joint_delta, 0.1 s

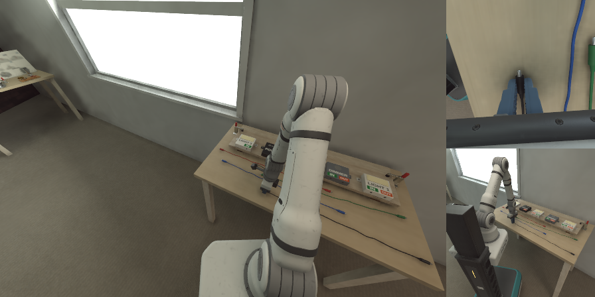R joints 13 36 132 0 12 -74, 431 -86 813, 0 0 -100, 87 -49 0, 10. Torso joints 516. Base. Camera 5 148 1551, 71 -2 -70, -2 -100 0

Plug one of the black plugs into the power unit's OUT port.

R500480502500518501490 B500500500
